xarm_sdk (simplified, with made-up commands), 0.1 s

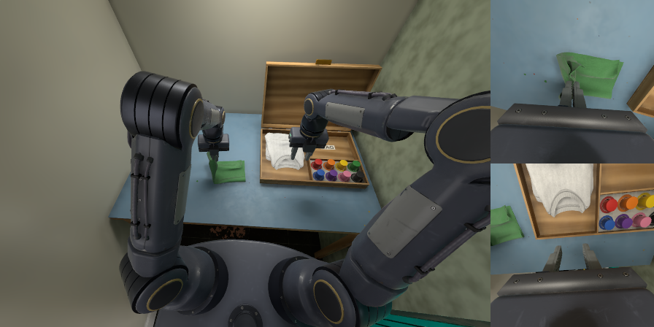R 459 -156 181, 0 0 -100, 3 -100 0, 41. L 482 170 100, 0 9 -100, 21 -97 -9, 3. Base. Head 5 55. Camera 45 6 709, 57 5 -82, 9 -100 0
right.set_servo_cartesian([459.4, -155.8, 181.5, -179.8, -0.1, 1.8])
right.set_gripper_position(315)
left.set_servo_cartesian([482.3, 170.3, 100.3, -174.8, -1.1, 11.9])
left.set_gripper_position(21)
base.move(0.0, 0.0, 0.0)
head.move(5.1, 55.1)

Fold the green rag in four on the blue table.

left.set_servo_cartesian([479.4, 156.6, 95.5, -173.8, -1.1, 13.4])
left.set_gripper_position(0)
head.move(4.9, 55.1)
